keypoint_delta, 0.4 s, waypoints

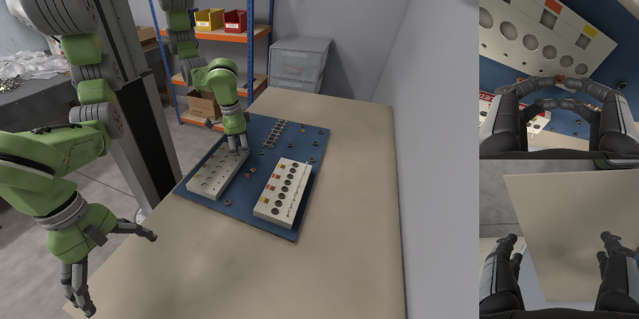R -249 425 185, 16 98 -8, 45 0 90, 126, tips 18 -74 147, 18 74 147, -18 74 147, -18 -74 147. L -7 462 582, 18 98 0, -1 1 100, 10, tips 18 13 130, 18 -12 132, -18 -7 129, -18 7 129. Base. Camera 516, -2 66 75, 100 3 0

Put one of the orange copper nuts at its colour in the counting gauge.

R500500500 L439504489503500474488500496t500497498i500506497m500501499r500500500 B500500500
